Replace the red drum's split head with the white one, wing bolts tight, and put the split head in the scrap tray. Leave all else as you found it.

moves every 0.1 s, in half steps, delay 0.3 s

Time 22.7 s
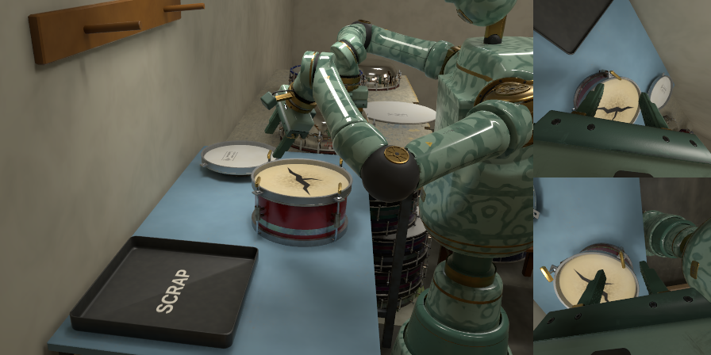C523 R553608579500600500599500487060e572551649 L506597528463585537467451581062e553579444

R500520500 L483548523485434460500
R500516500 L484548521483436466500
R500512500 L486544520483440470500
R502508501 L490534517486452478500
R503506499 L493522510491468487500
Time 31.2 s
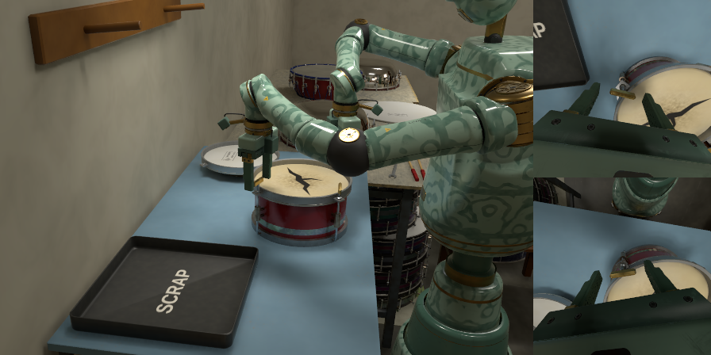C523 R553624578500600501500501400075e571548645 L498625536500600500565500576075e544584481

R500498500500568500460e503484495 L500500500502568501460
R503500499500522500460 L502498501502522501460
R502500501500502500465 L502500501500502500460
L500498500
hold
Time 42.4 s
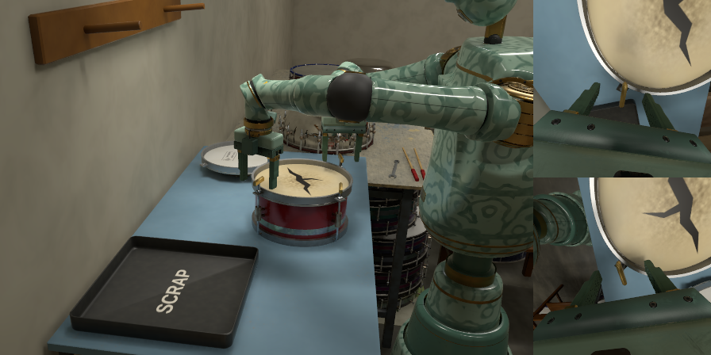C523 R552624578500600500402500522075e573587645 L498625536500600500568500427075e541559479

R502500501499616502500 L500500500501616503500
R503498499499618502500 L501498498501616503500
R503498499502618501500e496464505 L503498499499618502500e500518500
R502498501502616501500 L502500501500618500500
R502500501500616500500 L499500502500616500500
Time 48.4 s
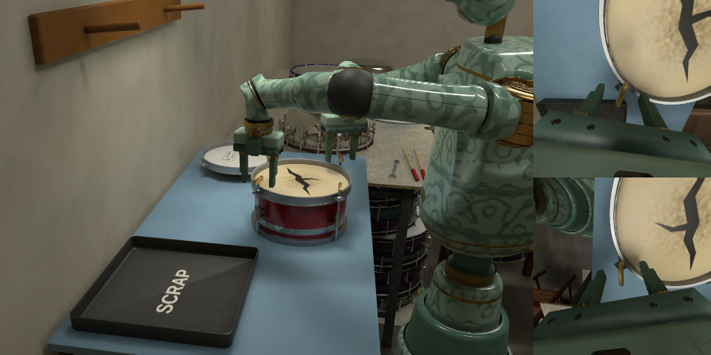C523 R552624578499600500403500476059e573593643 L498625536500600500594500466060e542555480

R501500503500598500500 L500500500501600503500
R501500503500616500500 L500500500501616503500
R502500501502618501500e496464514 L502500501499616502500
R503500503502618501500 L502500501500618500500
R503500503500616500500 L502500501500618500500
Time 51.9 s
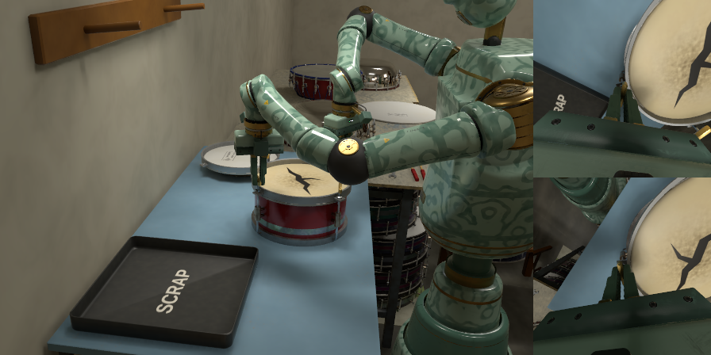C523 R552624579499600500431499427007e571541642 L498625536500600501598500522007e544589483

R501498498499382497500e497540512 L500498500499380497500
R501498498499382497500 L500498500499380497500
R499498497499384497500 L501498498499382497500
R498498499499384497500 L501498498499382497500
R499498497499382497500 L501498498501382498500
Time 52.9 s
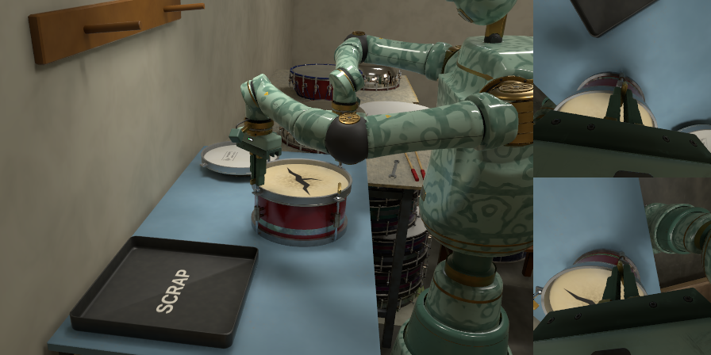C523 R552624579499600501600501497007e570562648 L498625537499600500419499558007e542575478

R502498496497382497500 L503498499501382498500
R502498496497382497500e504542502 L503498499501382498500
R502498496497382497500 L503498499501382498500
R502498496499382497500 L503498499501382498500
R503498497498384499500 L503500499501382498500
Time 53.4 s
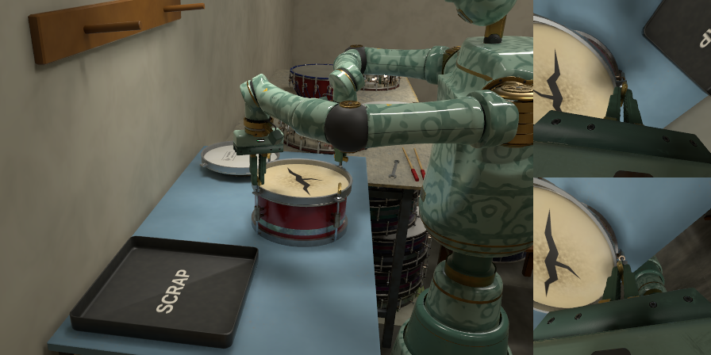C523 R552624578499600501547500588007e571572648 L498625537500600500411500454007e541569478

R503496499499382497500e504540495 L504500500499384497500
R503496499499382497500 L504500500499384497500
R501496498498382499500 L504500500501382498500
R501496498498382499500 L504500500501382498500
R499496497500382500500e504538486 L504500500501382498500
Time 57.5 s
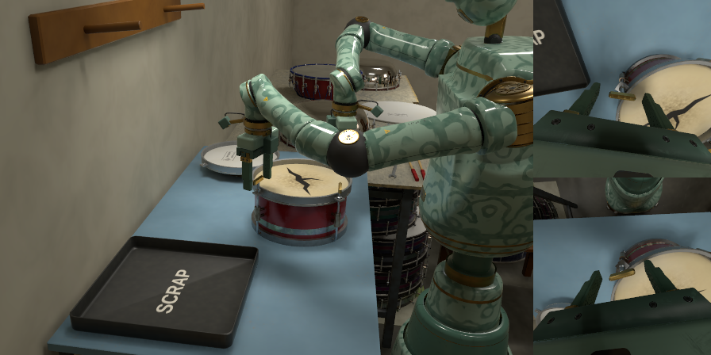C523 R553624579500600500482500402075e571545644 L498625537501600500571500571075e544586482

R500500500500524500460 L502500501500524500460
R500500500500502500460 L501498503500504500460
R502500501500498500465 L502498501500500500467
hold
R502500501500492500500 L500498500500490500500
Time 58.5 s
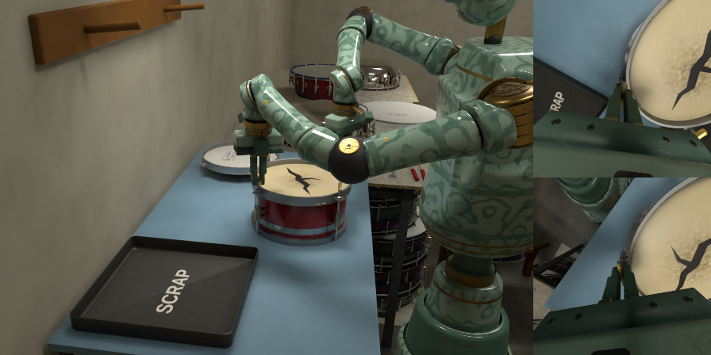C523 R552624578499600500436499423007e571542643 L498625537500600501596500530007e544588483

R501500498499408497500 L501498498501388498500
R499500497499406497500 L501498498499388497500
R499500497499406497500 L501500498499386497500
R499500497499408497500e498536508 L502500501501386498500
R500500496499408497500 L503500499502386496500
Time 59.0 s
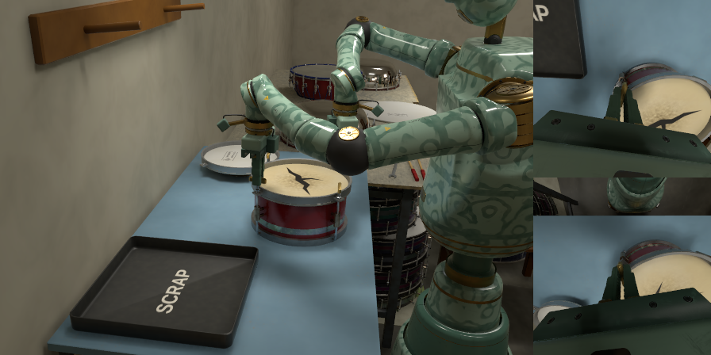C523 R553624579499600500516500401007e571549646 L498625537499600500521500598007e543582480

R500500496498408499500 L503500499502386496500
R500500496498406499500 L503500499502386496500
R500500496498406499500 L503500499501388498500
R500500496498408499500 L503500499501388498500
R503500495498408499500 L503500499501386498500
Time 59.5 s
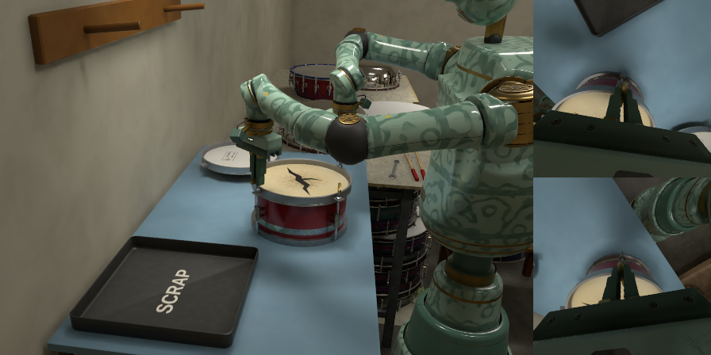C523 R553624579499600500586501449007e571558648 L498625537499600500424500565007e542576479

R503498495498414499500 L503498499501394498500
R502488496499446497500 L503490499501434498500
R503480497 L503480499
R503484497 L503482499
R503494499500500500500 L503492499500500500500
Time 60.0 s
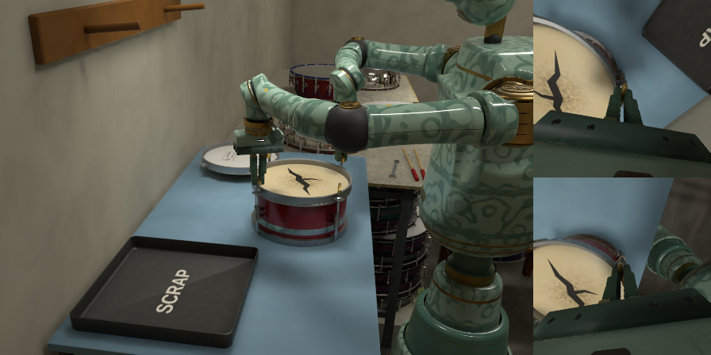C523 R552624579499600501593501537007e570564648 L498625537500600500408500461007e541569478

hold
hold
R502486501 L500484500
R502470501 L500468500
R500450500e503474503 L501444498
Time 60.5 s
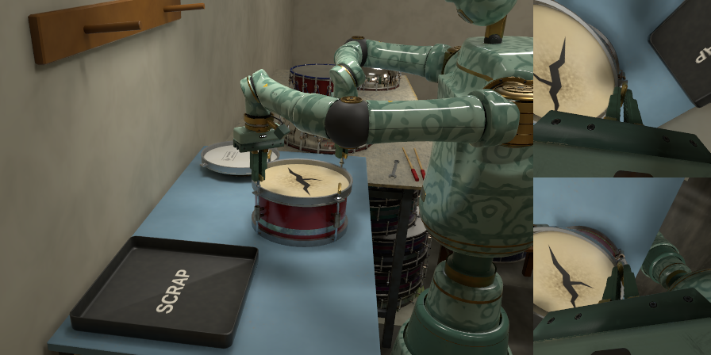C523 R553621578500600501592500540007e570563648 L498622536500600500410500457007e541568478

R498438504500498500500e505462503 L503430495500506500500
R493444521501490503500e514466513 L504442478499522502500
R486460540502482505500 L506466459497542505500
R477486564502470505500 L507494437497562507500
R469508587504460506500 L508512422494576508500
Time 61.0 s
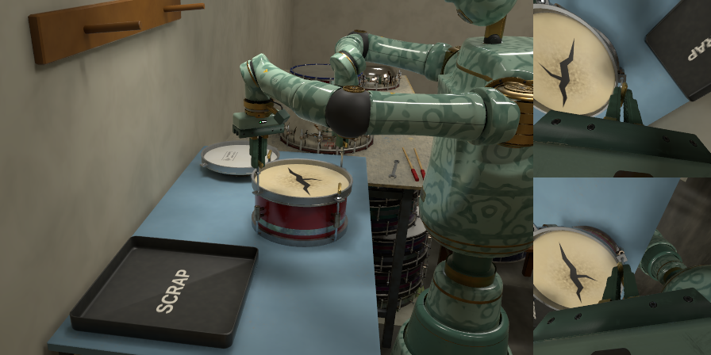C523 R552612579500600500592500540007e571557649 L498612536500600501409500459007e541562477

R466522597503456508500 L509520414494584508500
R465526599504454511500 L509522414494586508500
R468530593507454514500 L512524417493584510500
R470536583509456518500 L515528421491582514500
R477544569513460524500 L525538428486580520500
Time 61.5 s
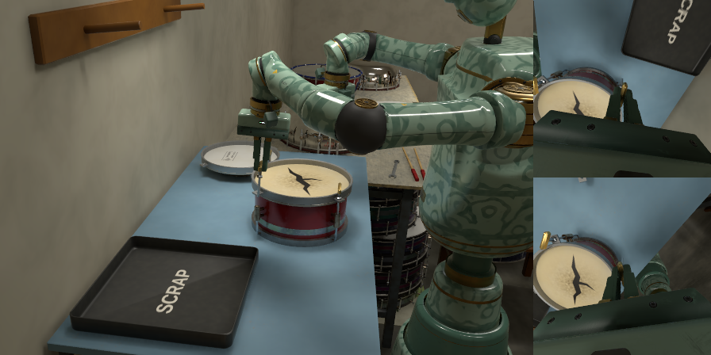C523 R545609598494600501575504566007e582561661 L500610519493600499402493518007e545566460

R483554556515462529500 L534548436482578525500
R488558550516462532500 L541552444479576530500
R489558543515464534500 L545554450478576534500
R491556538514468535500 L545554455478572534500
R495554531515472538500 L542554458481566537500
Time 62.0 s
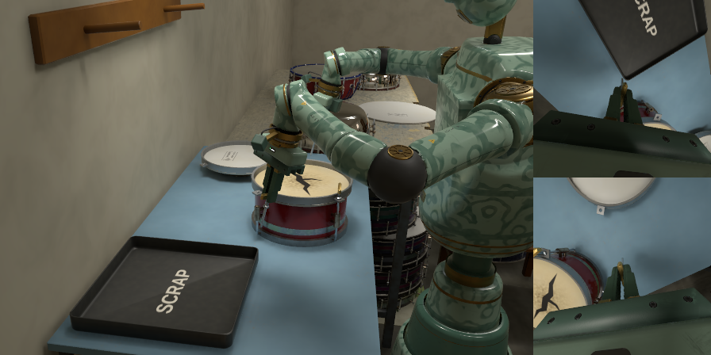C523 R537622621472596506539506592007e601577674 L506621497474597499451487586007e561582434

R500548520513482543500 L535552468485550542500
R506544507510492549500 L528548478492532547500
R509540500507496552500 L518546489499516550500
R511538496506498554500 L512544497506506554500
R510540493505500551500 L510542498508500554500
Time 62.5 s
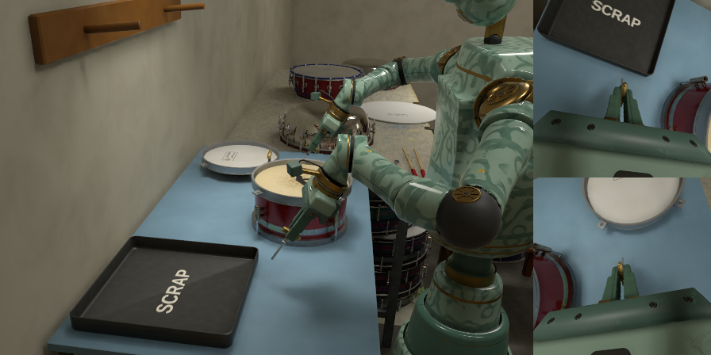C523 R535635629442581509516500599007e616583678 L516635486446584505505498600007e580587420

R508540493504500548500 L510544498509498553500
R505540494503500541500 L504546500508498545500
R503538495502500534500 L502546501507500538500
R502530496502500525500 L500534500504500529500
R502520496501498516500 L500522500503500517500
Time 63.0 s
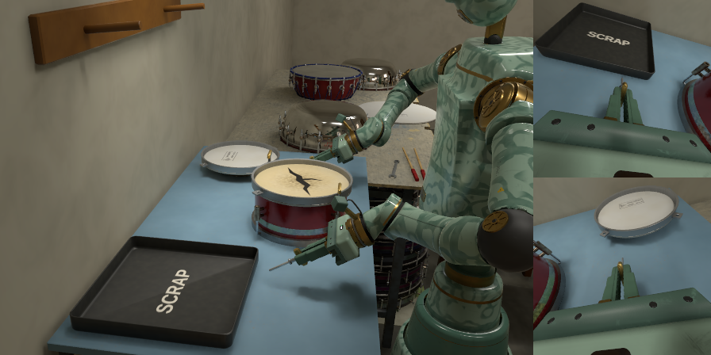C523 R538646630412546513514500599007e625593677 L520647485414549511513501599007e594594416

L500510500502500510500
hold
R500500500
hold
hold
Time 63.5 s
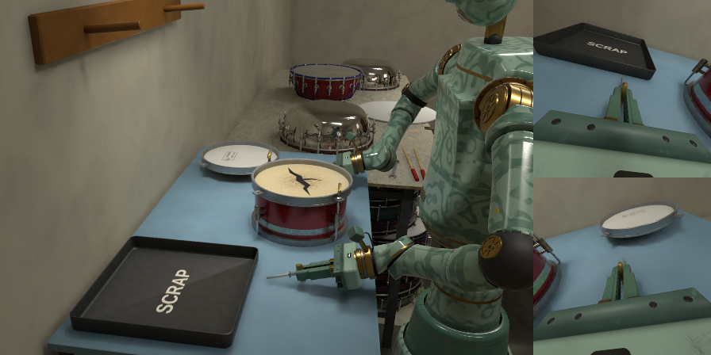C523 R538653629405528512513501599007e626601673 L521655485405528513513500599007e598604420

hold
R503502499 L500502500
R503506499 L500506500
R500508500 L500508500
R500508500 L500508500
R502510501 L502510501
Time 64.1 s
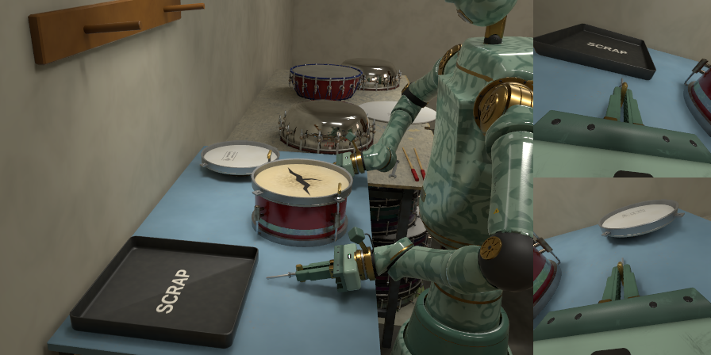C523 R538654629405528512513501599007e626601673 L520655485405527513513500599007e598604420

R500498500500500500500 L500498500
R500496500 L500494500
hold
hold
hold
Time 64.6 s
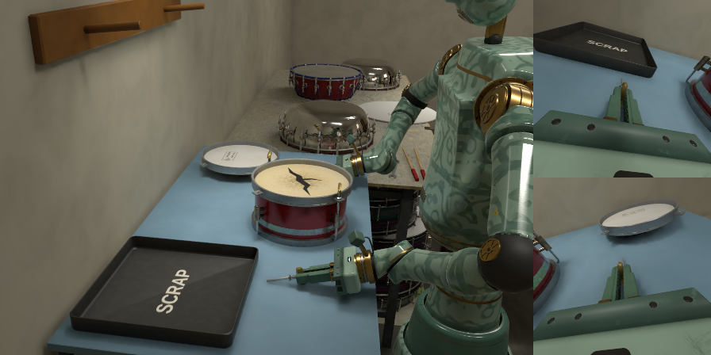C523 R538655629405527512513501599007e626603672 L520656485405527513513500599007e598605420

hold
hold
L500502500
L500506500
L503508499
L500500500
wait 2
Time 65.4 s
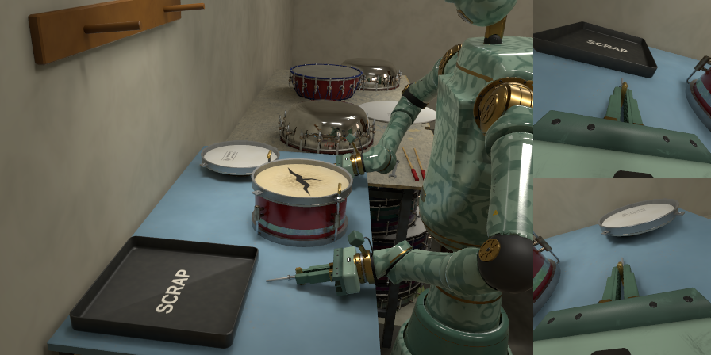C523 R538655629405528512513501599007e626602672 L520657485405527513513500599007e598605421

hold
hold
hold
R500498500500500500528 L503500499500500500528
hold
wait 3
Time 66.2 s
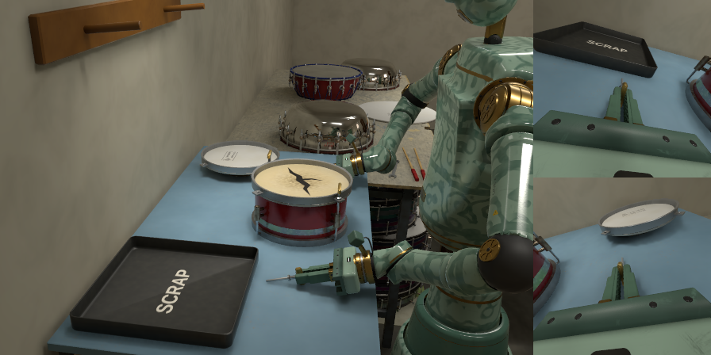C523 R538655629405528512513501599012e626602672 L520657485405527513513500599018e598605421

R504494500 L504492500
R512486499 L510484498
R517472497500500496500 L517472497500500496500
R520458496500500491507 L521458498498500490507
R511454501498500479500 L512454499496500480500
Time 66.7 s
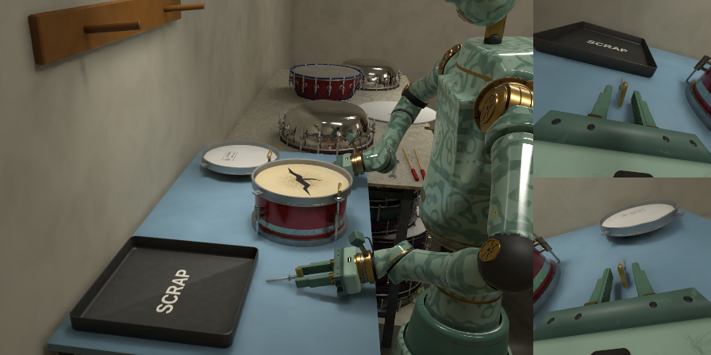C523 R538654629405528512513501599035e627602673 L521657485405527513513500599035e598605420

R497460501496500465507 L498458499495500467509
R486466502494500455500 L486462502494500455500
R481468502493500448507 L481466502492500450507
R481468502492500446500 L481466502493500448500
R482468501492498446504 L483464503494500446504
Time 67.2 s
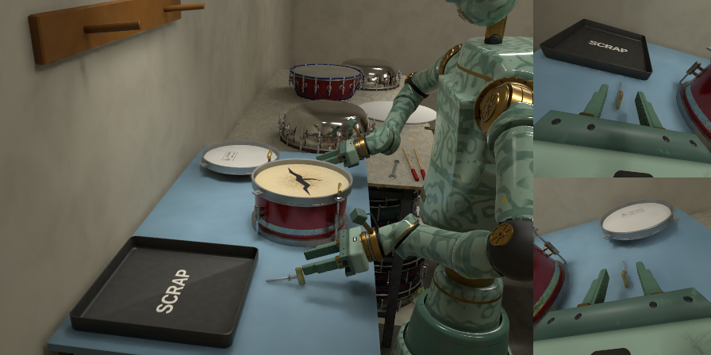C523 R541643629412546512514500599049e627591678 L523646484412546511513500599049e596593415

R478464496490504449500 L488462508497494446500
R471458491487516452500 L495460515501484450500
R462454482483530457500 L505454522506472454500
R453448474479544464500e392480461 L515448529510458459500
R447444467478554468500 L523444537513450462500e428476546
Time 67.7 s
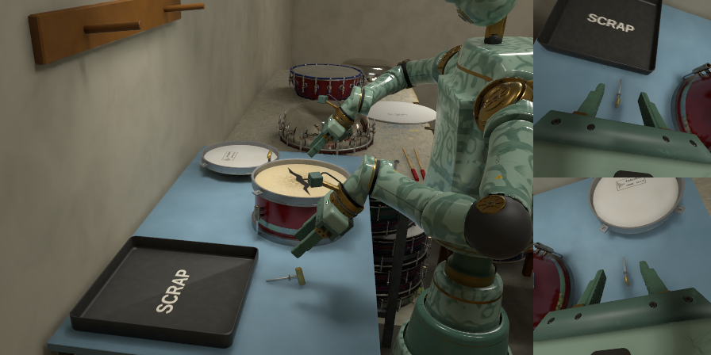C523 R535635629439579509515501599060e617585678 L519637485439579507511500599060e586588417

R444442463477556469500 L525444540513446462500e431458545
R447446458478556472500 L526448543512442464500
R451454453481558474500 L531456547512440468500
R456470442485560480500 L539468558510438474500
R464486430491564487500 L548484568507436481500
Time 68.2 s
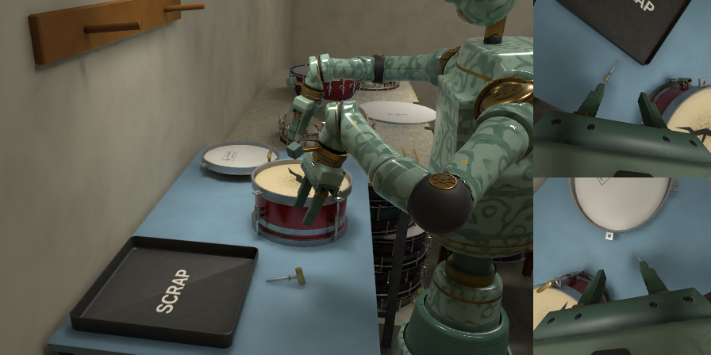C523 R521619620476597506559510580060e585576663 L524621495474597500468491594060e564580430

R469496424495566491500 L553496575505434485500
R471502420494564493500 L556502579503432488500
R473504421494564493500 L556504579503434488500
R474504424496562494500 L555504576502438490500
R477502436497550497500 L544502562503450493500
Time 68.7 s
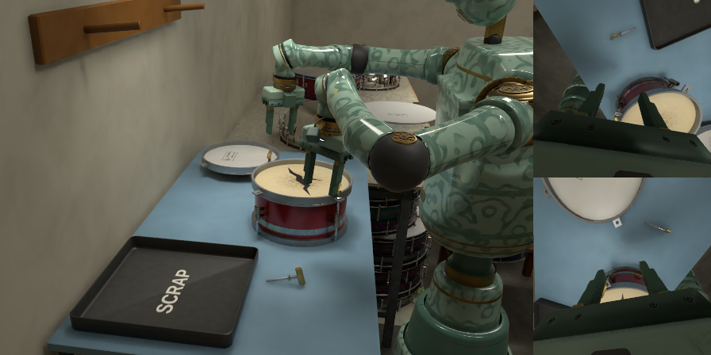C523 R511614605493600503593505538060e571568648 L534615511492600499423494564060e554571441

R485502456497534497500 L531502543503466495500
R493500477498518499500 L518502524502480496500
L508500510
R501500498499502502500
hold
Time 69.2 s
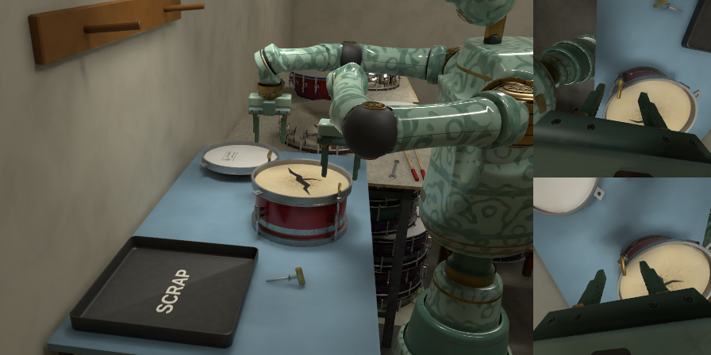C523 R504614587500600501599500489060e561564630 L546616528499600499402500519060e546564456

hold
R502504501 L498504499
R502514501 L496514498503500499500
R503526499500502500500 L496524498e503530495
R503534499 L498532499
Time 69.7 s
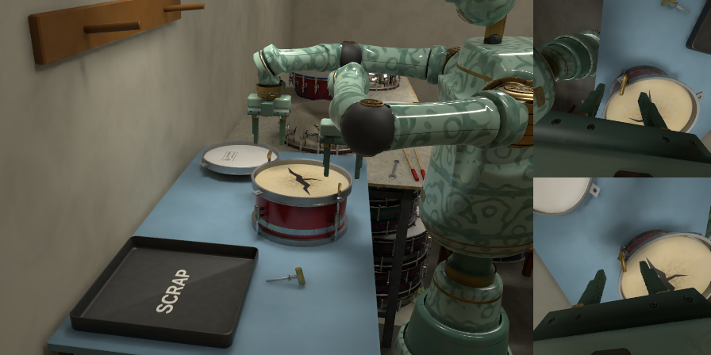C523 R504615586500600500599500485060e561564630 L547616529500600499401500515060e546564457

R503532499 L500532500
R502524501500500500460 L502526501500500500460
R503514499500500500460 L503516499500500500460
R503506499500500500460 L501506498502500501460
L503500499502500501479
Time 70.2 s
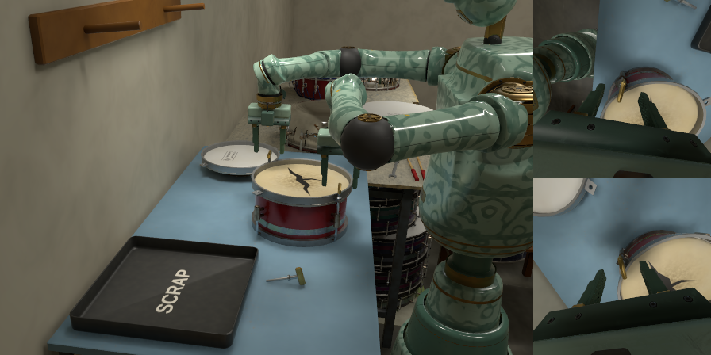C523 R504622586500600500599500484060e561568630 L546623529501600500401501515060e546570457

L502498501
hold
R502498501500500500460
R500498500500500500480
hold
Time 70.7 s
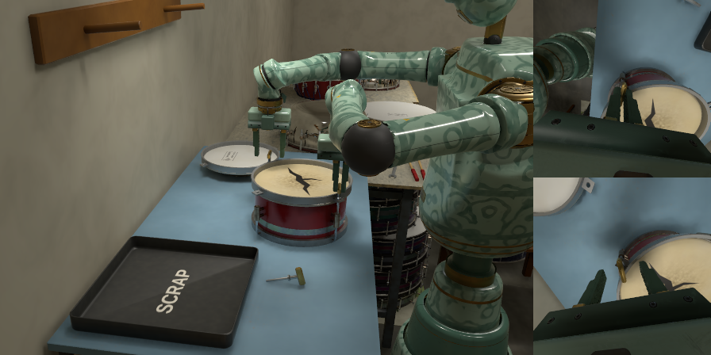C523 R504624585500600500599500484045e561570630 L546625529501600501401500515007e546572456

hold
hold
R500498500500472500500 L500498500500482500500
R500498500498426499500 L500498500498450499500
R502498501498398499500 L500498500498428499500
R502498501498390499500 L500498500498420499500
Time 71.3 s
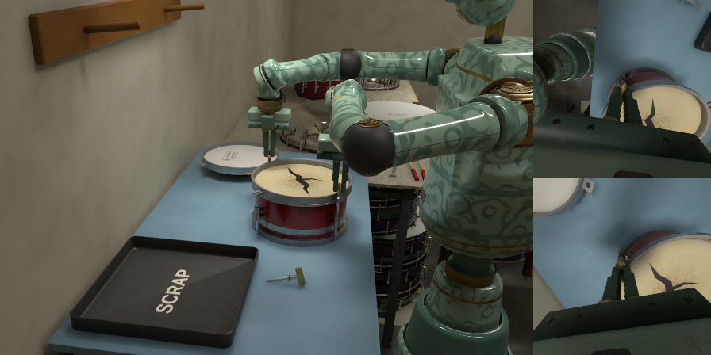C523 R504624585500600500599500484007e561570630 L546625529500600501401500515007e546572456

R500498500496390498500 L501498498498420499500e499480502
R500498500496392498500 L501498498498420499500
R500498500496392498500 L501498498499422497500
R500498500498392499500 L501498498499424497500
R500498500498392499500 L501498498499424497500
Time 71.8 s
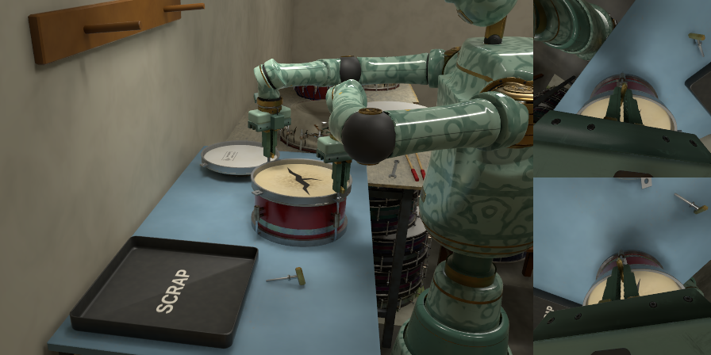C523 R504624586500600500576500565007e562575629 L546625529500600501410500456007e546567456

R501498498498392499500 L501498498499422497500
R501498498498390499500 L501498498499422497500
R501498498498390499500 L501498498499424497500e500482504
R501496498498392499500 L501498498500424496500
R499496497498392499540 L501498498500424496540
